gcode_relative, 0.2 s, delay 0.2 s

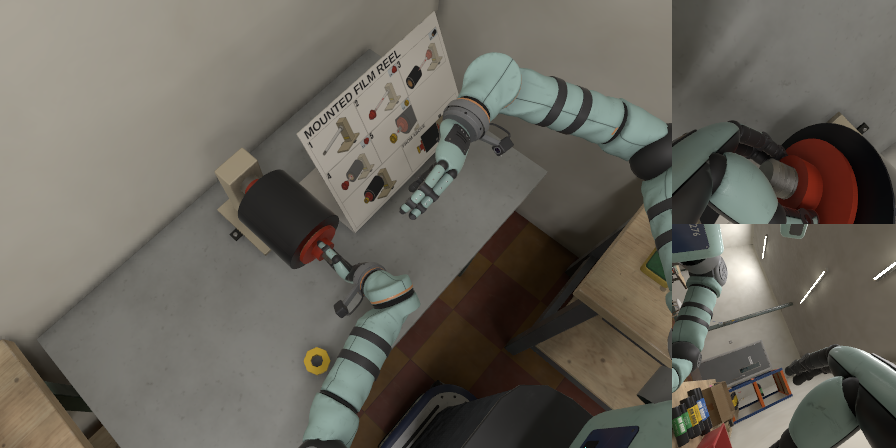R 453 -146 447, 15 79 -60, -38 60 70, 81, tips 13 -13 102, 18 91 103, 3 92 104. L 581 -75 151, 100 -2 1, -1 14 99, 41, tips 13 -12 104, 19 -66 105, 3 -65 105. Base. Camera 307 124 1053, 30 -26 -92, -72 -69 -4

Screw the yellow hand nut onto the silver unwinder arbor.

T1 G91 G1 X-0.8 Y0.3 Z0.4
T2 G91 G1 X-32.7 Y11.4 Z-6.0 A-3.1 B5.9 C3.3 S73.9
T2 M100 (thumb) 0.0 3.8 0.1
T2 M100 (index) 0.2 -0.4 0.3
T2 M100 (middle) 0.0 -1.3 0.2
M100 (base) 0.3 0.0 0.0
